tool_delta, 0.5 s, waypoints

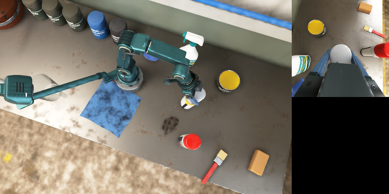R 229 802 182, 48 87 -14, -29 0 -96, 60. Camera 1913, 1 98 21, 100 -1 0

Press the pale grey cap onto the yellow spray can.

R481499535500500500497
